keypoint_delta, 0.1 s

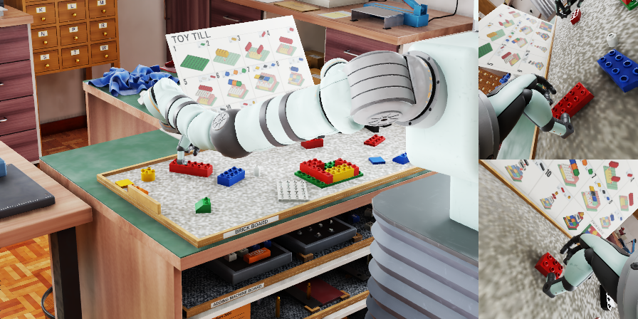R 188 688 1874, 0 100 0, -40 0 92, 29, tips 13 11 91, 13 68 91, 5 36 62. L -106 689 1699, 0 100 0, -35 0 -94, 29, tips 13 -11 91, 13 -69 91, 5 -36 62. Camera 723, 0 37 93, 100 -1 0

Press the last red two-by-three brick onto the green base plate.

R501500501499500504502500496t500500500m500500500 L502499500499500499499501499t500500500i500500500m500500500
